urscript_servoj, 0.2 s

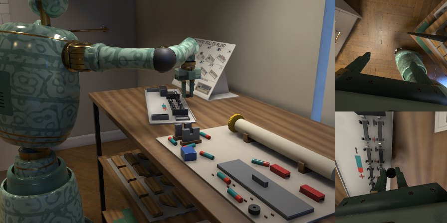R joints 105 75 -89 95 -126 112 -73, 499 -465 61, 0 0 -100, 84 -55 0, 25. L joints 112 90 -81 132 147 -128 89, 361 381 128, 0 0 -100, 0 -100 0, 110. Torso joints 205. Base. Camera -755 -1254 442, 78 56 -30, 58 -81 -1
servoj([1.8283, 1.3095, -1.5496, 1.6568, -2.2039, 1.9520, -1.2800]) # right
rq_move(198) # right
servoj([1.9500, 1.5705, -1.4062, 2.3111, 2.5664, -2.2348, 1.5591]) # left
rq_move(0) # left
set_torso([0.205])
set_base([0.000, 0.000, 0.0000])

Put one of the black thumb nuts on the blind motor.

servoj([1.8789, 1.1269, -1.6091, 1.5770, -2.1753, 1.9209, -1.6155]) # right
rq_move(223) # right
servoj([1.9533, 1.5719, -1.4032, 2.3118, 2.5735, -2.2396, 1.5626]) # left
set_torso([0.204])
set_base([0.000, 0.000, 0.0002])
